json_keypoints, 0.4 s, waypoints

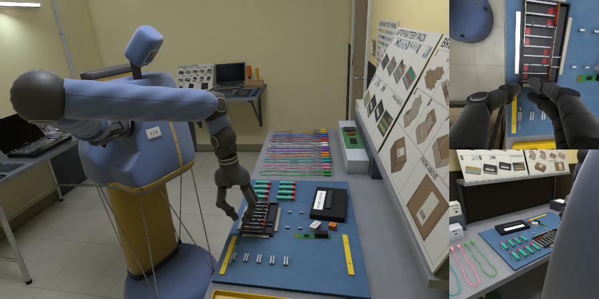R 685 -180 883, 9 4 -100, 91 39 10, 13, tips 0 -18 177, 15 17 178, -15 17 178. Base. Camera 1242 -868 1454, -61 71 -36, 78 62 -10
{"arm": {"points": [674.5, -185.0, 1002.4, 670.2, -186.1, 881.4, 699.9, -173.3, 884.6], "thumb": [0.0, -18.3, 176.6], "index": [15.2, 16.9, 178.3], "middle": [-15.2, 16.6, 177.7]}, "base": [0.0, 0.0, 0.000]}

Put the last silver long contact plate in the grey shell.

{"arm": {"points": [721.5, -288.2, 989.8, 715.8, -291.3, 868.8, 745.6, -278.2, 871.5], "thumb": [0.0, -18.4, 176.6], "index": [15.2, 17.0, 178.2], "middle": [-15.2, 16.1, 177.8]}, "base": [-0.1, 0.0, 0.000]}
